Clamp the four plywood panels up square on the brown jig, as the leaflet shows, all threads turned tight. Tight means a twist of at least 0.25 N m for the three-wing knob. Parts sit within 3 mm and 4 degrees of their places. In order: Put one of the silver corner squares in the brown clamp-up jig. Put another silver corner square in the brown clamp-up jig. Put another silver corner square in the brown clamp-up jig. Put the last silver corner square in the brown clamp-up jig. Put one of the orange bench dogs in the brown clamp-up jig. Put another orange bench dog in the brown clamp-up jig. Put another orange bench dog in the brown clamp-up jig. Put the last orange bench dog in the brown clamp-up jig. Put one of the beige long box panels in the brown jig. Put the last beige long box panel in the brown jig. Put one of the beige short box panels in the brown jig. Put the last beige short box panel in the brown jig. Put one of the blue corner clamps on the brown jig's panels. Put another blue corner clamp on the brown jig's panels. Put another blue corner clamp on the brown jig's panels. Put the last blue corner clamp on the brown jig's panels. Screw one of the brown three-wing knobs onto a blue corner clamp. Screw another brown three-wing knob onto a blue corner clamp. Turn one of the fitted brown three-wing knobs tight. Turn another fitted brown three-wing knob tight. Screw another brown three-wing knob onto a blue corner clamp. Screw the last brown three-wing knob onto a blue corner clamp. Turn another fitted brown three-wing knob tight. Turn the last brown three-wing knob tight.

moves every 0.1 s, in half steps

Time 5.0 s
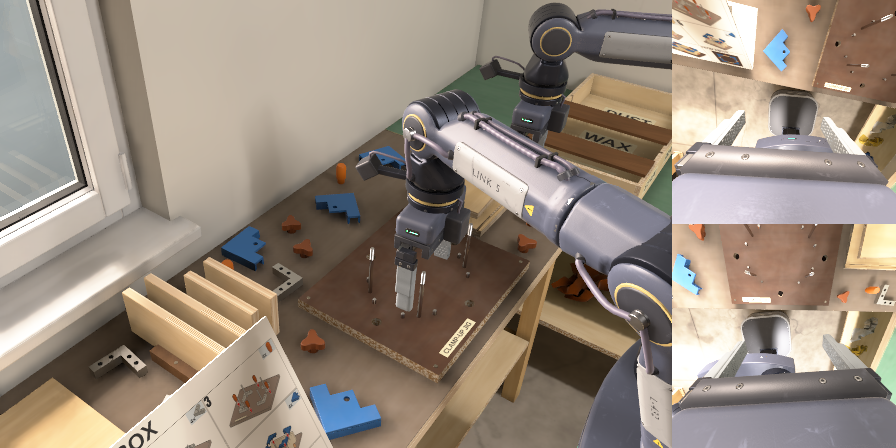C537 R579643482500600500551500586110e656586468 L530645417500600500551500586110e571586349

R501498499 L501498499
B504500499
B515501495
B530502490
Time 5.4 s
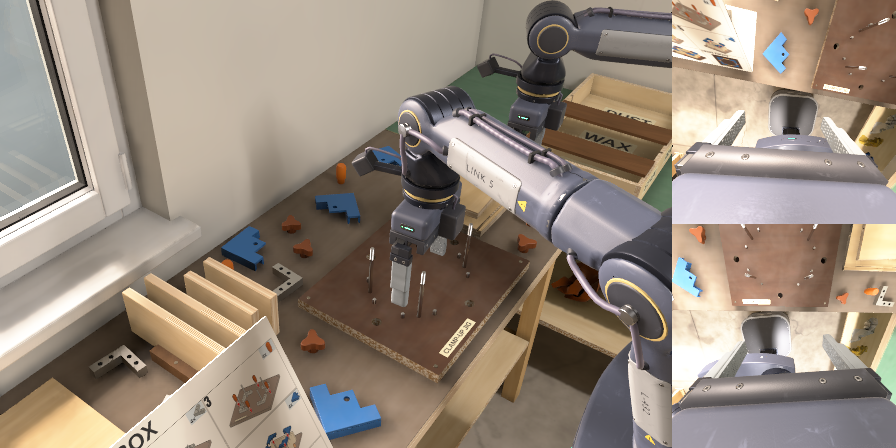C537 R578643483500600500552500586110e654586469 L529645418500600500552500586110e568586351

B544503486
B552504483
B557504481
B556504481
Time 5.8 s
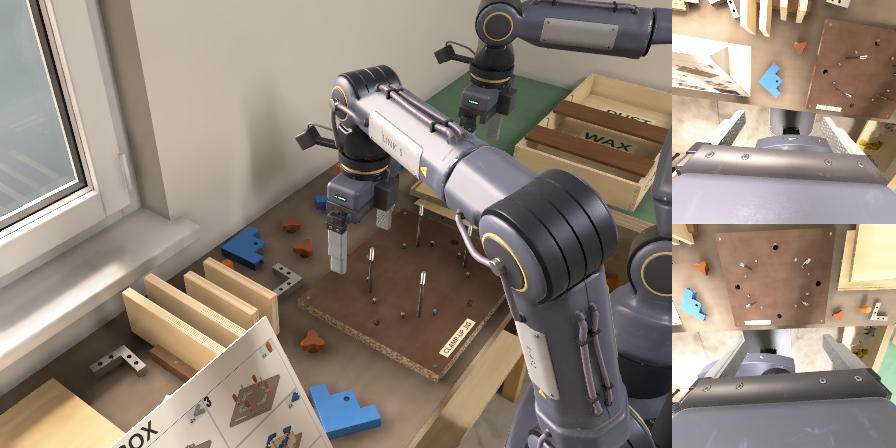C537 R560643498500600500556500583110e639586478 L508645436500600500556500583110e547586365

B553503483
B544503486
L505498496 B532502489
B519501493
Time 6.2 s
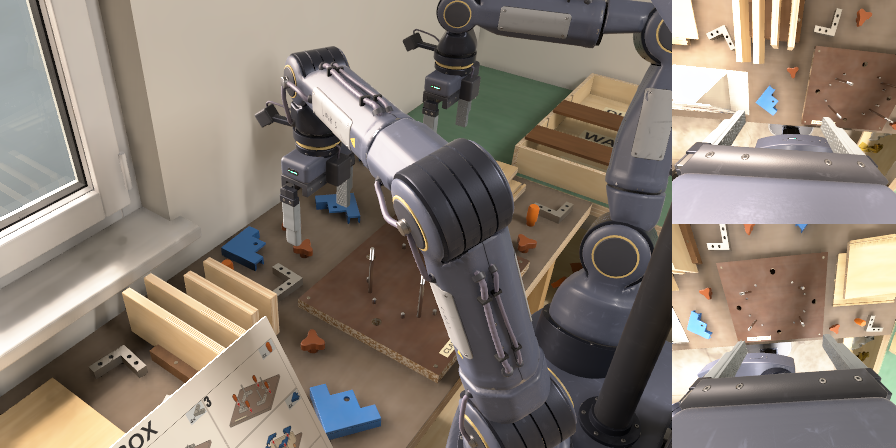C537 R550643509500600500560500580110e626586487 L495646449500600500560500580110e529586377

hold
hold
hold
hold
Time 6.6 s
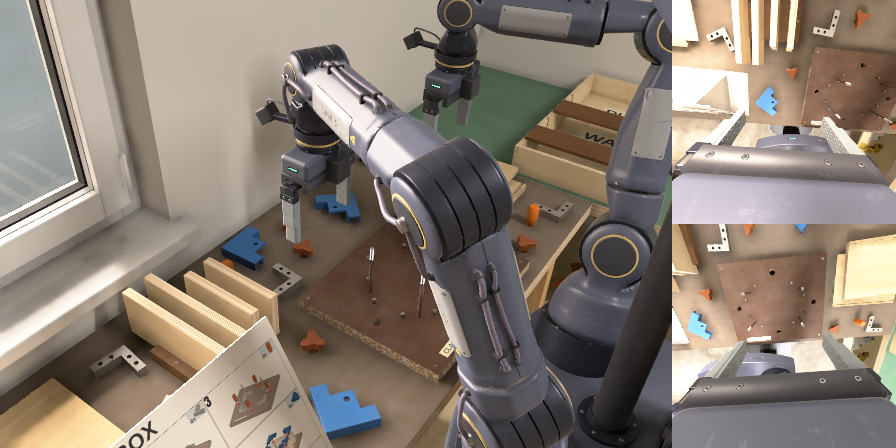C537 R550643510500600500560500580110e625586487 L495645450500600500560500580110e527586379

hold
hold
hold
R514510508 L487512491500488500500
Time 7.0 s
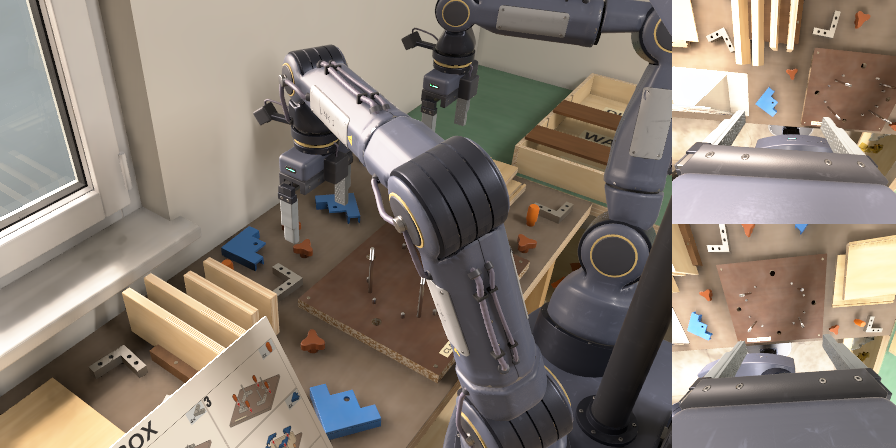C537 R549643510500600500560500580110e625586488 L494646450500600500559500581110e527586379

R527524520498500499500 L471526481498474499460
R541538532498502499500 L454542471500458497460
R549546541500502497460 L445552467500448497460
R558550545500502497460 L437558464498444496500
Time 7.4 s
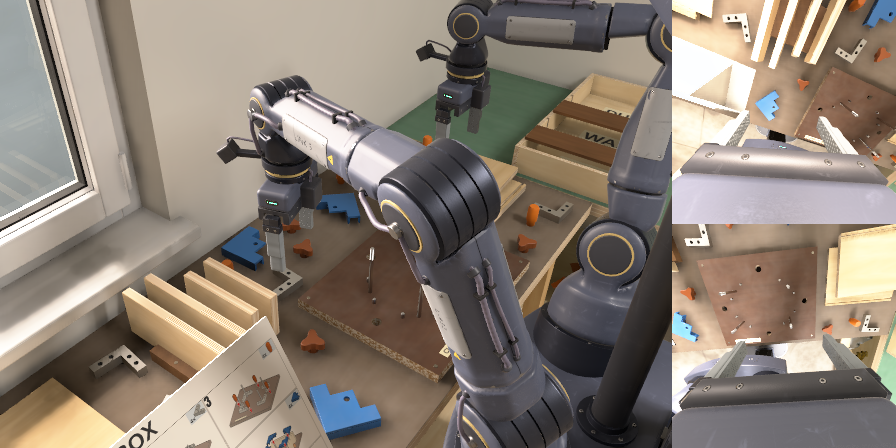C537 R559652518502600499561500579110e628586486 L483656444503600499529500596090e525586379

R559554548498502499460 L434560461498442496460
R557552547498502499500 L436558463500442497460
R560552547498502496500 L436558463501442498466
R558552545498502496460 L437558464501444498500
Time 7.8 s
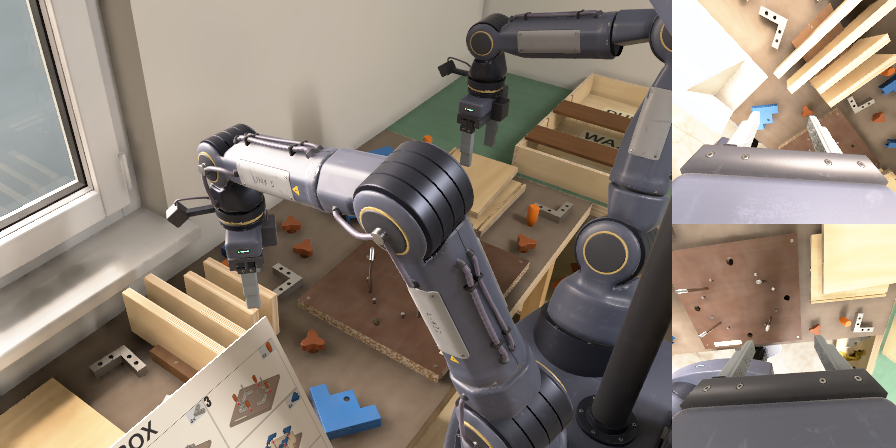C537 R572665529503600497562500579079e631586485 L468669436506600501484500599062e520589382

R557552547500502497460 L437558464501442496500
R559552548500502497464 L436558463502442497500
R560552547500502497500 L434558464501442498500
R558552545500502497500 L434558464501442498500
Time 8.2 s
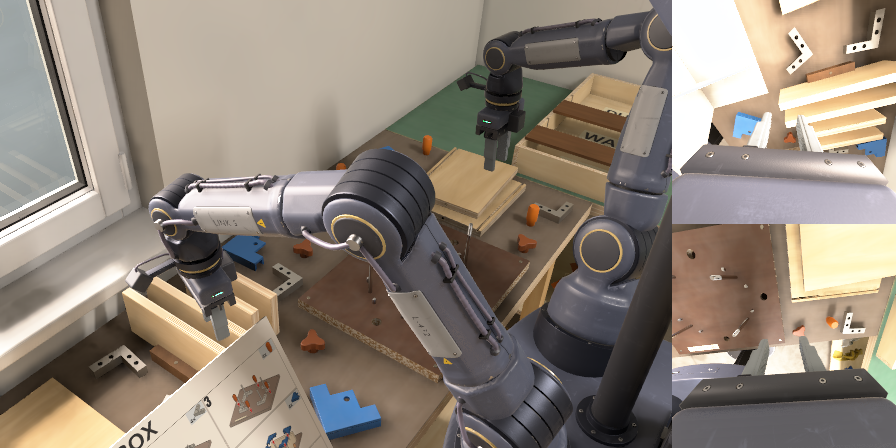C537 R585676540505600496563500578037e629587488 L454683428507600504443501582036e512593386

R557554547500502497500 L434558464504442498500
R559554548498502499500 L436558465504444498500
R562554548498504499500 L436562465504444498500
R557552547500502497500 L438564467503446500500
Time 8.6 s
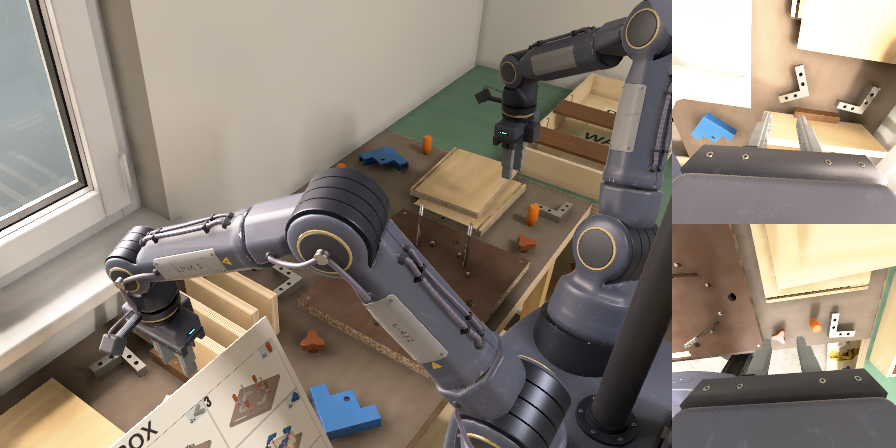C537 R597689551506600494565501576036e626589494 L439696421506599510414500550036e502601389

R557552547500502497500 L440564466503448500500
R559552548498502496500 L452560474503458500500
R558552545 L465554480502470501500
R558552545500502497500 L479542487502482501500
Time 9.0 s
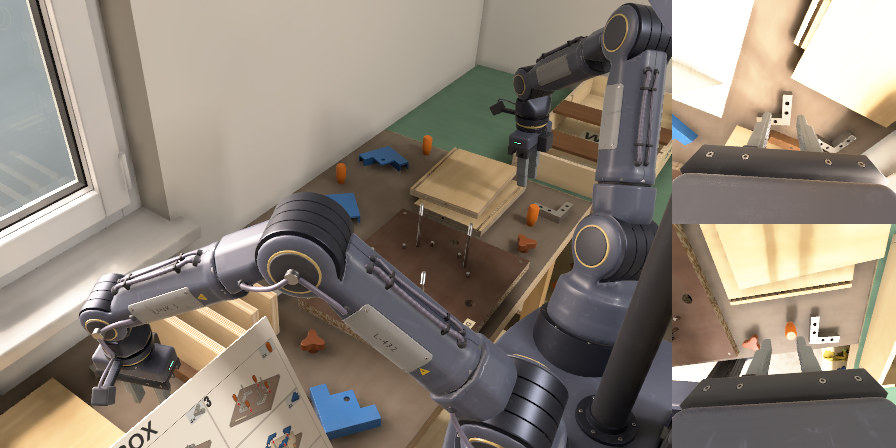C537 R610701562509599492565500576036e623594505 L429710415504599513403501523036e493610391

R556550546500504497500 L492528494502492501500
R549546541 L498514499
R542538534498500499500
R532526524 L501498498
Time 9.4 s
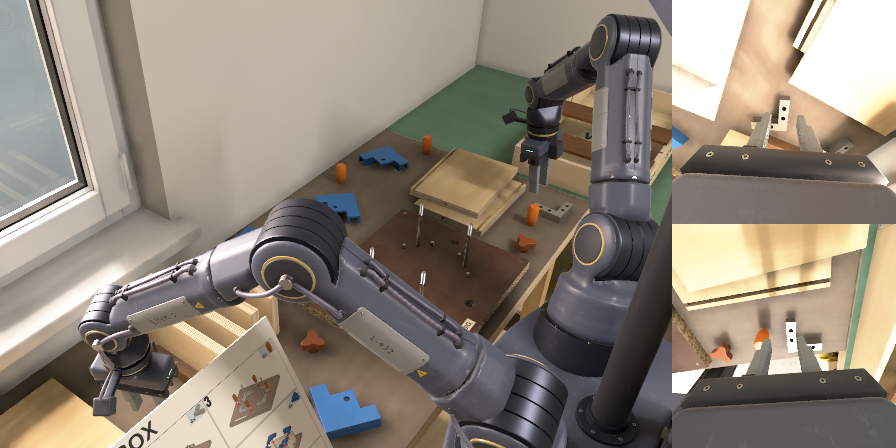C537 R620711570510599490566501575036e622602515 L428713415503599513402500521036e491613392

R521516515
R508506506501502498500
L501498498500498500500
R501498498
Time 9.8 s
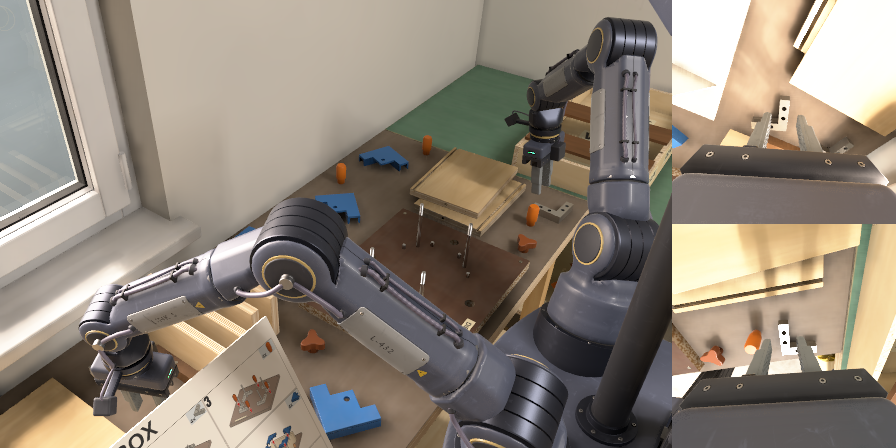C537 R622712572511599490567500574036e622604517 L428712415503599513402500520036e491612392

hold
R501498498
hold
R500498497
R500496497 L502498497
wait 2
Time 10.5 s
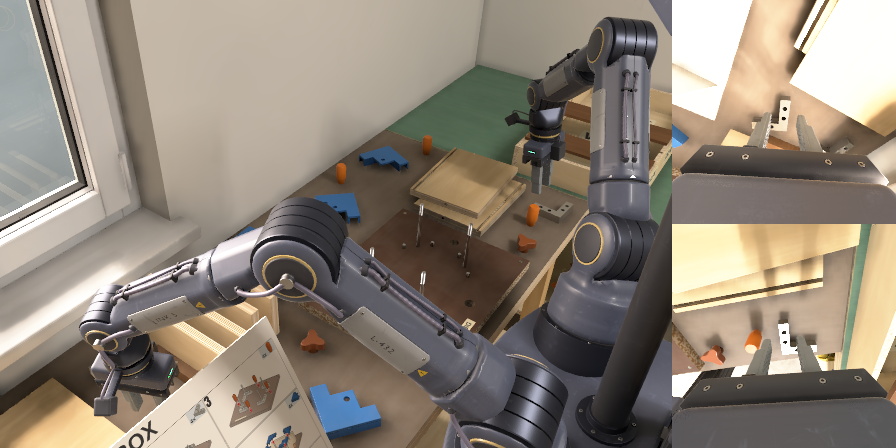C537 R622712572511599491567500574036e622604517 L429712415503599513402500520036e491612392

hold
L500512500
L500526500
L500538500
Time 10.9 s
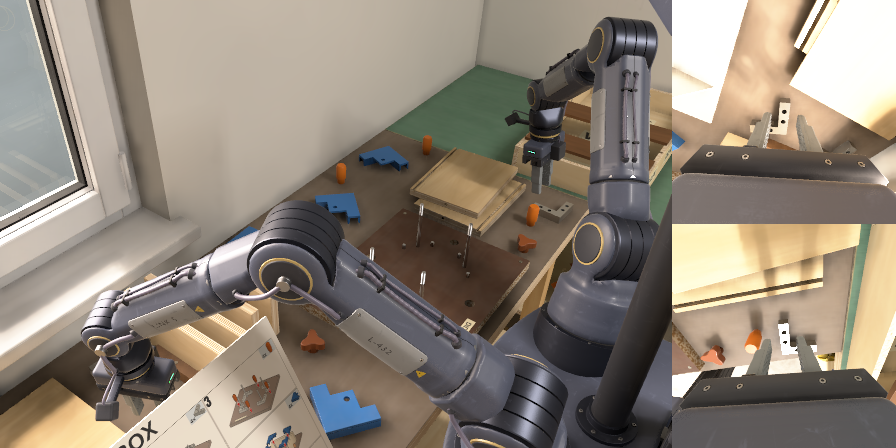C537 R622712572511599491567500574036e622604517 L428716415503599513402500520036e490614392

L500544500502502501500
L500542500
L500538500
L500528500
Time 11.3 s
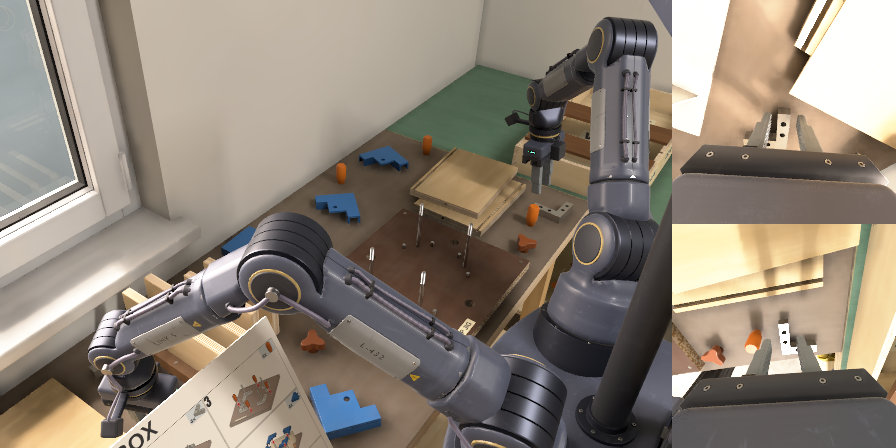C537 R622712572511599491567500574036e622604517 L428725416503599514402500521036e487618393

L501520498500498500470
L501508498
hold
hold
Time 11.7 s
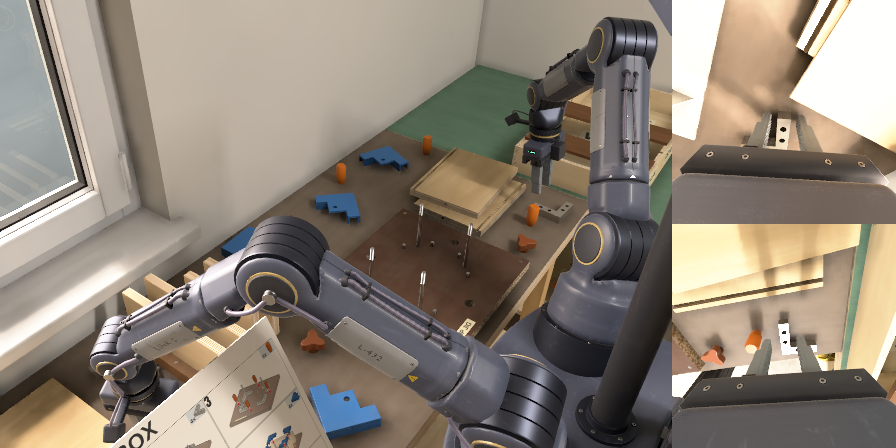C537 R622712572511599491567500574036e622604517 L428727416503599514402500520031e486620393

hold
hold
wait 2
L501496498
L501478498
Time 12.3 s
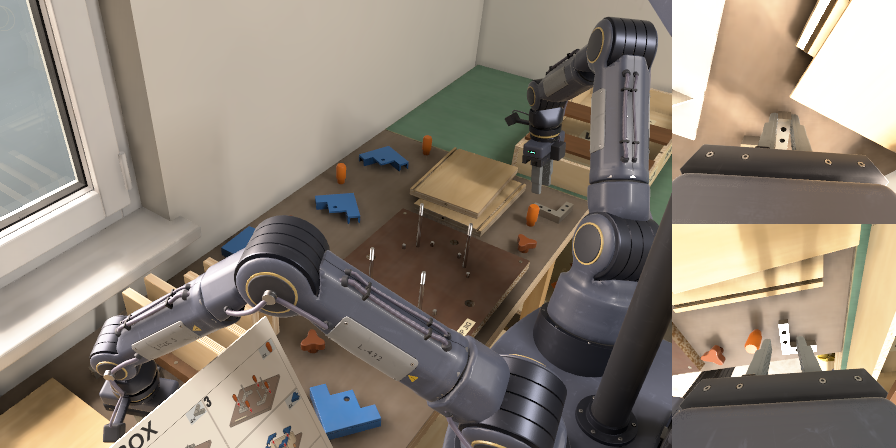C537 R622712572511599491567500574036e622604517 L428727416503599514402500520017e486620394

L503454500
L503428500500502500500
L503408500
L504400501500504500500
